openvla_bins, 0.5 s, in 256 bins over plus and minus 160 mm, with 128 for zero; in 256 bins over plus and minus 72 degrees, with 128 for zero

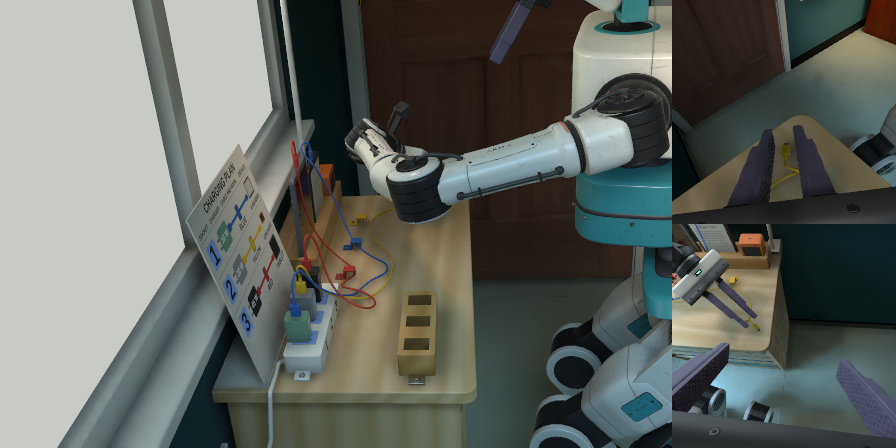R 335 -354 1622, -43 83 35, 18 -30 94, 128. L 201 -93 1629, 57 24 79, 76 21 -62, 23. Camera 709, -10 -89 -44

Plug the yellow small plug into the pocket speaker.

128 128 128 128 128 128 255 131 131 134 107 131 154 46
